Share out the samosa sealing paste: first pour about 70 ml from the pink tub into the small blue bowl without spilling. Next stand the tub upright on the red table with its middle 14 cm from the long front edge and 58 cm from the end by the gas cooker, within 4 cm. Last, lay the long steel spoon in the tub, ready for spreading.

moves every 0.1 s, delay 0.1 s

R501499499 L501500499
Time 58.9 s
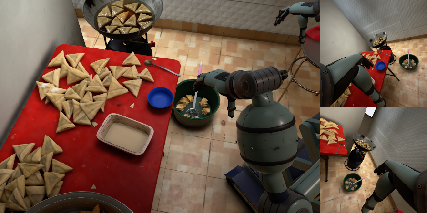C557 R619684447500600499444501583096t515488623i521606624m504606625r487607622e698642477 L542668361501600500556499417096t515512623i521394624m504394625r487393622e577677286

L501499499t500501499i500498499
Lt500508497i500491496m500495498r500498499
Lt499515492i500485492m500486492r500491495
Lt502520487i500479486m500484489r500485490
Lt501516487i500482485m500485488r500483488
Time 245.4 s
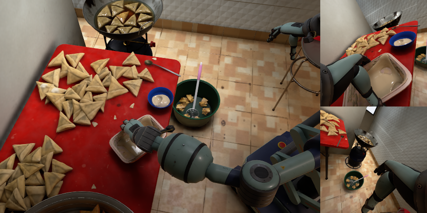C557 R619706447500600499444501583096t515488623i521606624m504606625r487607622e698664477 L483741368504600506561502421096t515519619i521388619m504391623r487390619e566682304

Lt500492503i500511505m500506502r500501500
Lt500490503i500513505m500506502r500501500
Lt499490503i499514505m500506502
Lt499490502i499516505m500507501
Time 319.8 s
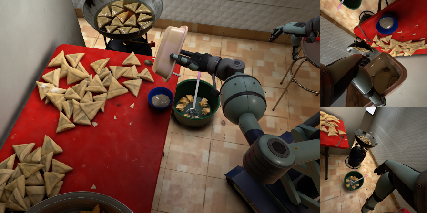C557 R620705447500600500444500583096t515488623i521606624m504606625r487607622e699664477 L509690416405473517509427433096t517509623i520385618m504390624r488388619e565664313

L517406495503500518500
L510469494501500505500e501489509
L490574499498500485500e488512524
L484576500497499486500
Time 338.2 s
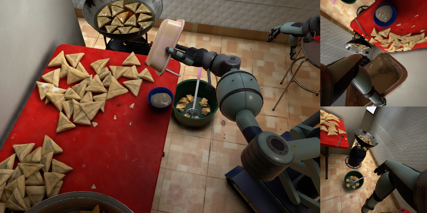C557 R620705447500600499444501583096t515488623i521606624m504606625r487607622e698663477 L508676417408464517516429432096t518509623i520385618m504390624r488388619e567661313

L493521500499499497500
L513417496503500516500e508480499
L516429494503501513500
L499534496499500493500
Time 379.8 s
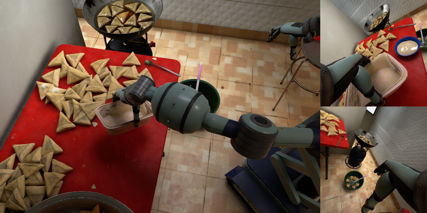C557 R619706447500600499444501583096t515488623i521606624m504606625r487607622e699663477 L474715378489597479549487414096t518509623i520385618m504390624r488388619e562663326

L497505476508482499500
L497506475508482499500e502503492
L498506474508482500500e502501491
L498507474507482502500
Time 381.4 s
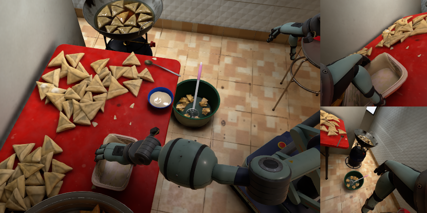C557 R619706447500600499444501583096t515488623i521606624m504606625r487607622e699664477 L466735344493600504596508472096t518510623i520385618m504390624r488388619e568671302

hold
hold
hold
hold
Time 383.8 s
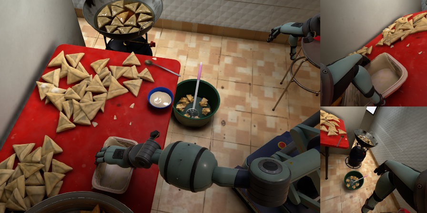C557 R619706447500600499444501583096t515488623i521606624m504606625r487607622e699664477 L466737342493600504596508472096t518510623i520385618m504390624r488388619e569672301

L504504498
L504504498
L505504497
L505503497
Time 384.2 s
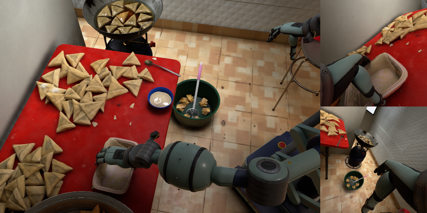C557 R619706447500600499444501583096t515488623i521606624m504606625r487607622e699664477 L466739343493600503596507472096t518510623i520385618m504390624r488388619e568673302

L505503498
L504503498e496500509
L505498497
hold
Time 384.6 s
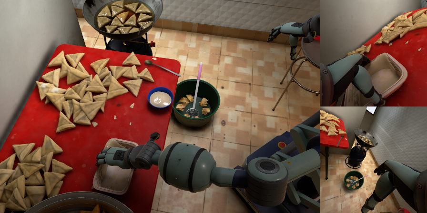C557 R619706447500600499444501583096t515488623i521606624m504606625r487607622e699663477 L466741343493600503596508472096t517510622i520385618m504390624r488388619e568673302

hold
R501499499 L504498497
hold
hold
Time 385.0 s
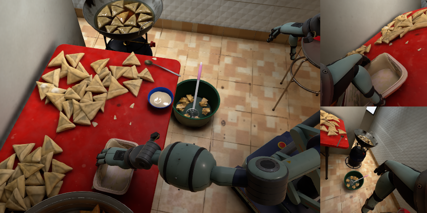C557 R619706447500600499444501583096t515488623i521606624m504606625r487607622e699664477 L466741343493600503596507472096t517509623i520385618m504390624r488388619e568673302

Lt500482503i500509504m500509502r500504501
Lt500495501i500503501m500503500r500501500
Lt500501500i500500499m500500499r500499500
Li500500499m500500499
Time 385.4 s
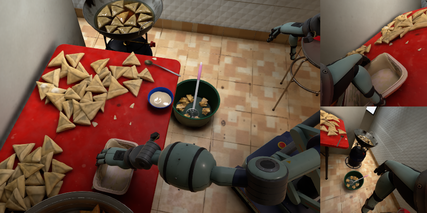C557 R619706447500600499444501583096t515488623i521606624m504606625r487607622e699664477 L466741343493600503596507472096t518510622i520384617m503389624r487387619e568673302

Lt499500500m500500499r500500499
Lt499499500i500499500m500499500r500500499
Lt499500498i500497498m500497498r500497498
Lt499507496i500492494m500492494r500492494
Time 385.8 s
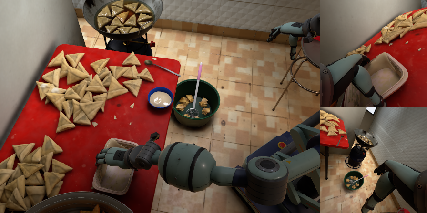C557 R619706447500600499444501583096t515488623i521606624m504606625r487607622e699664477 L466741343493600503596507472096t517514621i520382616m503387622r487386618e568673302

Lt499516491i501489491m501488489r501491493
Lt500517491i501491493m501489491r500493494
Lt498511492r500493495
Lt499504496r500496497
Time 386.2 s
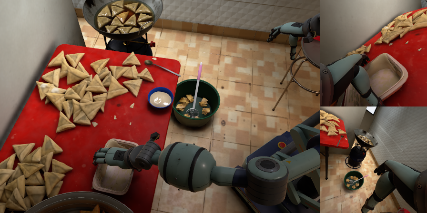C557 R619706447500600499444501583096t515488623i521606624m504606625r487607622e699664477 L466741343493600503596508472096t517529614i521372608m504376613r488377611e568673302

hold
hold
Li500500501
L504496497i500501502
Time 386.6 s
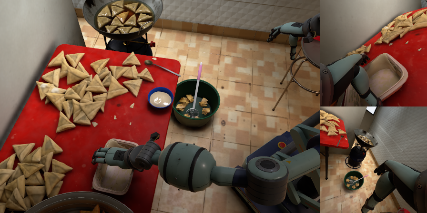C557 R619706447500600499444501583096t515488623i521606624m504606625r487607622e699664477 L466741343493600503596508472096t515533610i521371607m504373611r488373608e568673302

L504493497i500502502
L505488498i500503502
L505482498
L505474498
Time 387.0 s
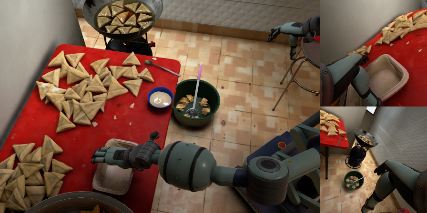C557 R619706447500600499444501583096t515488623i521606624m504606625r487607622e699664477 L466739343493600503596508472096t515533610i521372609m504373611r488373608e568672302

L506468498i500501501
L511464500499501501500
L518464502498504501500
L526466506498507501500
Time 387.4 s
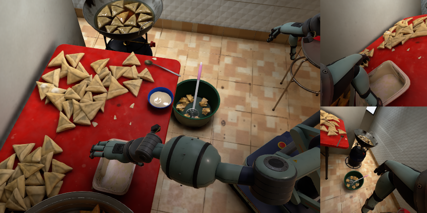C557 R619706447500600499444501583096t515488623i521606624m504606625r487607622e699664477 L468727343493600503596508472096t516533610i521374610m504373611r488373608e570666301

L534471509497508501500
L539474511496510501500
L541476511496511501500e517475496
L539479510497510500500
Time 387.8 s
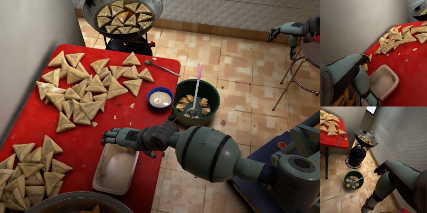C557 R619706447500600499444501583096t515488623i521606624m504606625r487607622e699664477 L480714347491600499591508461096t516533610i521374610m504373611r488373608e579655295

L533482509498508500500
L523487506498506500500
L514492503499504500500
L507496501
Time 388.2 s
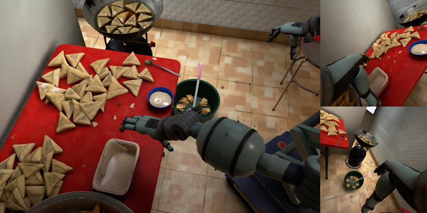C557 R619706447500600499444501583096t515488623i521606624m504606625r487607622e699664477 L493707351489599497586508450096t516533610i521374610m504373611r488373608e587647291

hold
hold
hold
Li500501501m500502501
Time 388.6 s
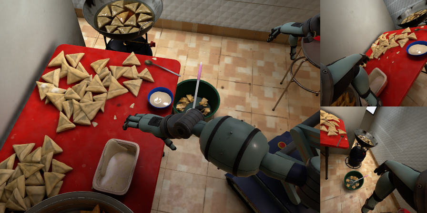C557 R619706447500600499444501583096t515488623i521606624m504606625r487607622e699664477 L495706352489599497585507448096t516533610i521374610m504373611r488373608e588647291

Lt500495505i498506506m499519505r499511505
Lt501489509i496513510m500560496r499546507
Lt499483511i495516510m501572475r501579481
Lt500484509i496515508m502556462r503570458
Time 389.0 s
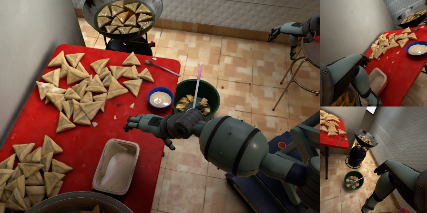C557 R619706447500600499444501583096t515488623i521606624m504606625r487607622e699664477 L495706352490599497585507448096t516528614i519379616m504399616r487390614e588647291

Lr502537457
Lt500495502m501507486
Lm501502494
Lm501502496r501500495
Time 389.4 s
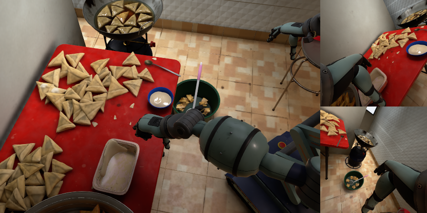C557 R619706447500600499444501583096t515488623i521606624m504606625r487607622e699664477 L495706352490599497585507448073t515512623i515394623m506455579r489459571e588647291

hold
L501499500500501500500
L499499501499502501500
L498500501499503502500
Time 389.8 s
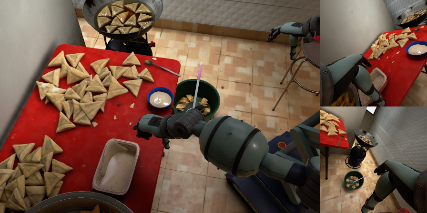C557 R619706447500600499444501583096t515488623i521606624m504606625r487607622e699664477 L495706352490599497585507448071t515512623i515394624m507457575r490459567e588647291

L496500502499504502500e486513505
L495500503499505503500e484519503
L493500504499507503500e483521504
L492500505499508504500e482523505
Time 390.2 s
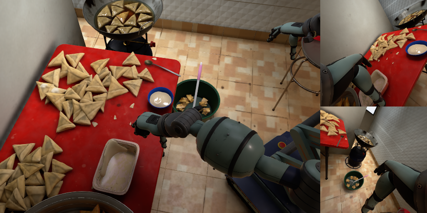C557 R619706447500600499444501583096t515488623i521606624m504606625r487607622e699663477 L493706353487599496582509443071t515512623i515394624m507457575r490459566e586651290

L491500507499508505500e481526505
L490500507499508506500e480530506
L489500508498509506500e479533508
L488501509498510507500e478536510
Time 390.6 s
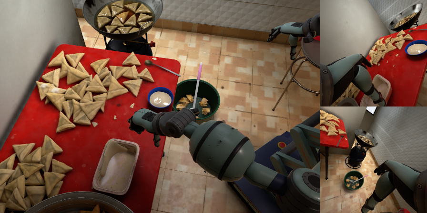C557 R619706447500600499444501583096t515488623i521606624m504606625r487607622e699664477 L488707357479598496574513434071t515512623i515394624m507457575r490459566e581660289

L488501510498510508500e477539512
L488503511498510508500e478541514
L487503512498510508500e478543518
L487505513498509507500e477547522
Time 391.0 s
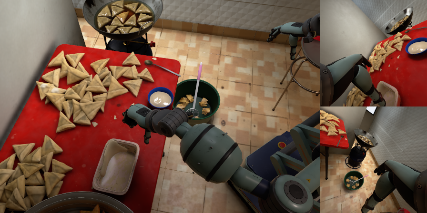C557 R619706447500600499444501583096t515488623i521606624m504606625r487607622e699663477 L481707362469595497562518423071t515512623i515394624m507457575r490459566e575673291

L487505515498509507500e478548526
L488506517498509507500e479547531
L489509518497509507500e480549536
L490509521497509507500e481553543
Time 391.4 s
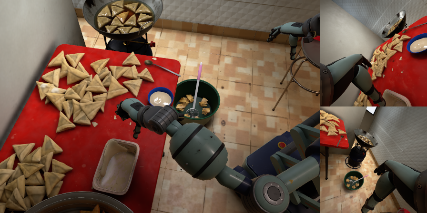C557 R619706447500600499444501583096t515488623i521606624m504606625r487607622e699663477 L474709369460591499549521415071t515512623i515394624m507457575r490459566e568686298

L491510525498509507500e482552550
L493511529498509506500e485544554
L495510532497509505500e488534557
L499510535497510504500e491528559
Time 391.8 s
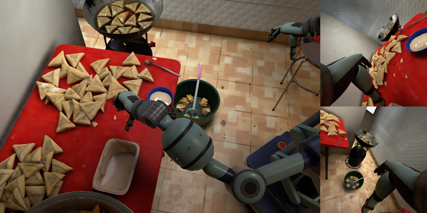C557 R619706447500600499444501583096t515488623i521606624m504606625r487607622e699664477 L469714380452588501535521409071t515512623i515394624m507457575r490459566e562704313

L502512539497511503500e494522560
L505513542496511503500e497517560
L509512544496511502500e500512559
L513512546496512502500e501507558
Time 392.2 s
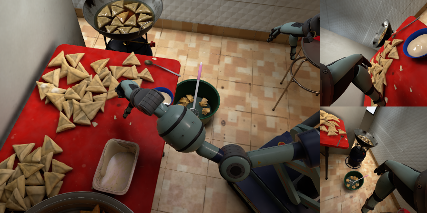C557 R619706447500600499444501583096t515488623i521606624m504606625r487607622e699663477 L469719397448585505519517403071t515512623i515394624m507457575r490459566e560714333

L516510547496513502500e504503557
L519508548496514501500e507498555
L522507548496514501500e508495553
L524506547497514501500e510494549
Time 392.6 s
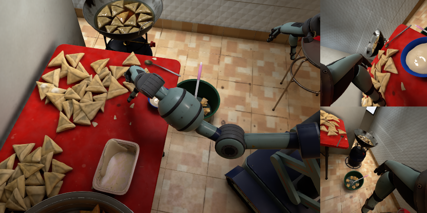C557 R619706447500600499444501583096t515488623i521606624m504606625r487607622e699663477 L474723418448585510499511401071t515512623i515394624m507457575r490459566e562717354

L526504546497514501500e512491546
L527502543497513502500e510489542
L528500540497513502500e512488538
L527500535497512501500e511486534
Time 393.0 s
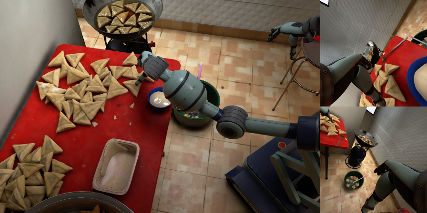C557 R619706447500600499444501583096t515488623i521606624m504606625r487607622e699663477 L484725438449584517479506402071t515512623i515394624m507457575r490459566e566716371

L526498531498511501500e511486531
L524498527498510501500e510486526
L522498523498509501500e508485522
L518497518499507501500e506486517
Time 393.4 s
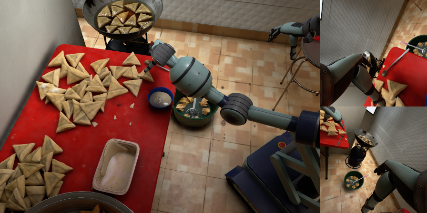C557 R619706447500600499444501583096t515488623i521606624m504606625r487607622e699664477 L495725453451584522462502407071t515512623i515394624m507457575r490459566e571714382

L515498513499505501500e505488514
L510498508500503501500
L506498503500502500500
L503499500
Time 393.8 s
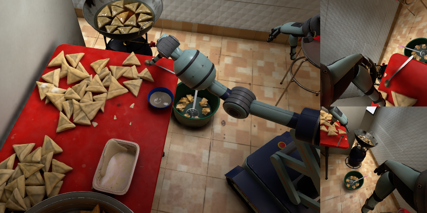C557 R619706447500600499444501583096t515488623i521606624m504606625r487607622e699663477 L501725460451584524455500411071t515512623i515394624m507457575r490459566e574713387

hold
hold
L502501498i500501500
L502503499t500496501i500504501
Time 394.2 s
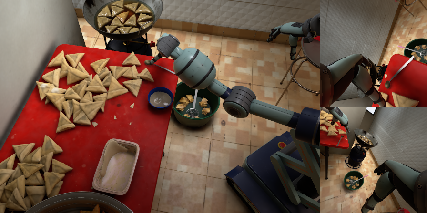C557 R619706447500600499444501583096t515488623i521606624m504606625r487607622e699664477 L501725460452584525454500411071t515512623i515394624m507457575r490459566e574712388

L502507499t500493501i500507501
L502510500t500490501i500509501
L501513500t500490501i500510501
L501513500t500490500i500510500
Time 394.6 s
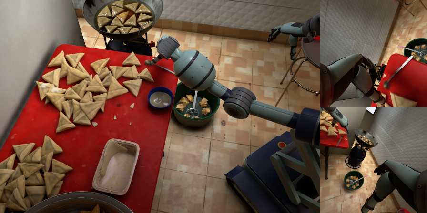C557 R619706447500600499444501583096t515488623i521606624m504606625r487607622e699664477 L501728461452584525454500411060t515505624i515402625m507457575r490459566e574714387

L502513500t500489500i500510500
L502511500t500490500i500510500
L502508499t500490500i500510500
L502504499t500490500i500511500
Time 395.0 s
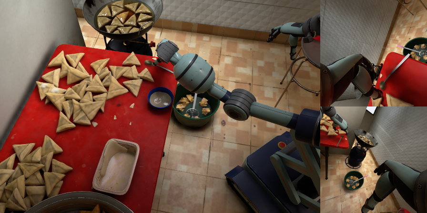C557 R619706447500600499444501583096t515488623i521606624m504606625r487607622e699664477 L500733461452584525454500411041t515492625i515415625m507457575r490459566e574716387

L502502499t500491500i500511500
L502500498t500491500i500511500
Lt500491500i500510500
Lt500490500i500505500
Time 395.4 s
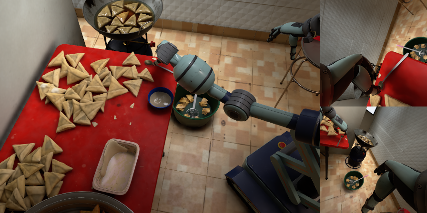C557 R619706447500600499444501583096t515488623i521606624m504606625r487607622e699664477 L500735462452584525454500411023t515481625i515429625m507457575r490459566e575717387

Lt500496500i500504500
Lt500496500
Lt500495499i500507499m500500499r500500499
L503501499t500498500i500501500
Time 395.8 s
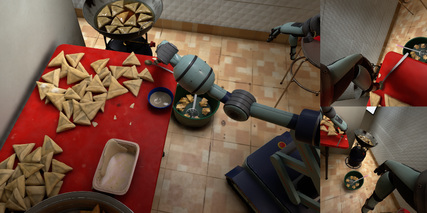C557 R619706447500600499444501583096t515488623i521606624m504606625r487607622e699664477 L500735462452584525454500411012t515473625i515435626m507457575r490459566e575717387

L503505499
L503511500500501500500
L503515500
L503516500
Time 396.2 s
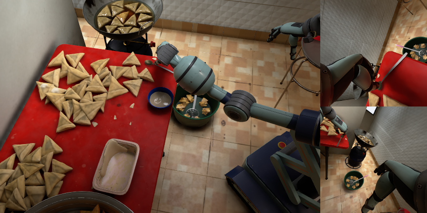C557 R619706447500600499444501583096t515488623i521606624m504606625r487607622e699664477 L500738462452584525454500411009t515471625i515437625m507457574r490459566e575718387

L503515499
L502510498
L502506498
L502502498
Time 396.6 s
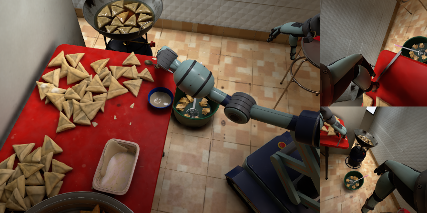C557 R619706447500600499444501583096t515488623i521606624m504606625r487607622e699664477 L501744462452584525453500411009t515471625i515437625m507457574r490459566e576720386

hold
hold
hold
L503501498
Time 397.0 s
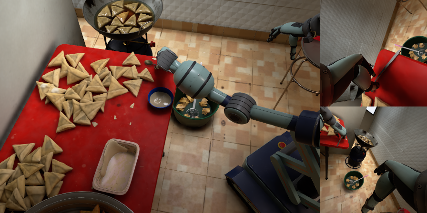C557 R619706447500600499444501583096t515488623i521606624m504606625r487607622e699664477 L501745462452584525453500411009t515471625i515437625m507457574r490459566e576721386

L503503498
L502504498
L502504498
L502505498
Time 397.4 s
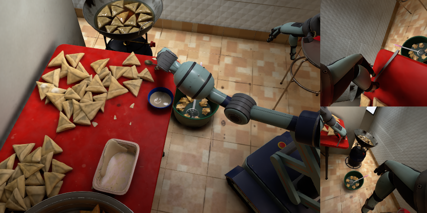C557 R619706447500600499444501583096t515488623i521606624m504606625r487607622e699664477 L501746462452584525453500412009t515471625i515437625m507457574r490459566e576721386

L503505498
L503499498
Li500499500
hold
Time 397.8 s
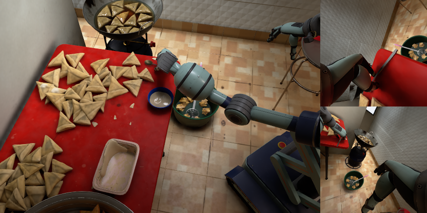C557 R619706447500600499444501583096t515488623i521606624m504606625r487607622e699664477 L501748462452584525453500411009t515471625i515437625m507457574r490459566e576722386

hold
R501499499 Lt500500499
hold
hold
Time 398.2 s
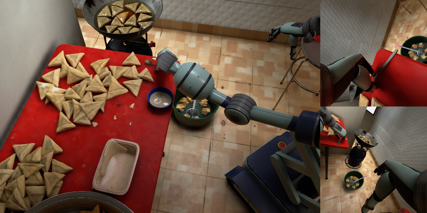C557 R619706447500600499444501583096t515488623i521606624m504606625r487607622e699664477 L501748462452584525453500411009t515471625i515436625m507457574r490459566e576722386

hold
hold
hold
Lt500500501i499500500
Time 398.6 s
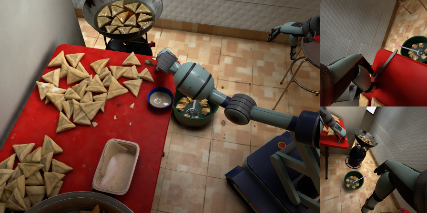C557 R619706447500600499444501583096t515488623i521606624m504606625r487607622e699664477 L501748462452584525453500411009t515471624i515436625m507457574r490459566e576722386

hold
Lt500499500i500502500
Lt500496500i500505500
Lt500494500
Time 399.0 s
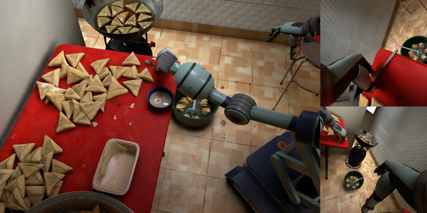C557 R619706447500600499444501583096t515488623i521606624m504606625r487607622e699664477 L501748462452584525453500411009t515471625i515436625m507457574r490459566e576722386

Li501506500
Lt500495500i501506500
Lt500495500i501506500
L502499498t500495500i501507500
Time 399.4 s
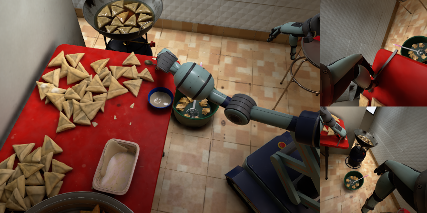C557 R619706447500600499444501583096t515488623i521606624m504606625r487607622e699664477 L501747462452584525453500411000t515465625i516442626m507457574r490459566e576722386

Lt500495500i501506499
Lt501496498i501505498
Li501505498m500500498r500500498
Lm500500497r500500497
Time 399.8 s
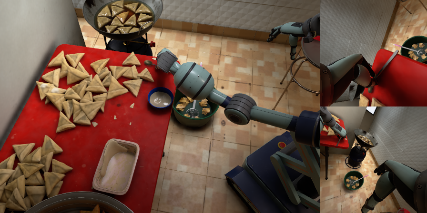C557 R619706447500600499444501583096t515488623i521606624m504606625r487607622e699664477 L501747463452584525453500412000t515462625i516445626m507457574r490459566e576722386

hold
Lm500500498r500500498
hold
hold
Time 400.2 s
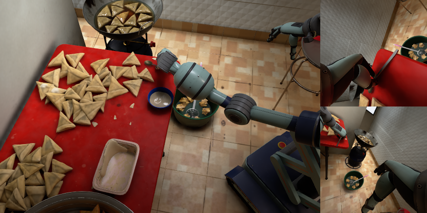C557 R619706447500600499444501583096t515488623i521606624m504606625r487607622e699664477 L501747463452584525453500411000t515462624i516445626m507457571r490459563e576722386

L502497498
L502494498
L503490498
L503487498
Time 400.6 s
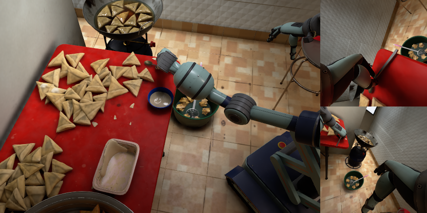C557 R619706447500600499444501583096t515488623i521606624m504606625r487607622e699664477 L500747462452584525453500411000t515462624i516445626m507457570r490459562e576721386

L503484498
L502481498
L502477498
L503474498
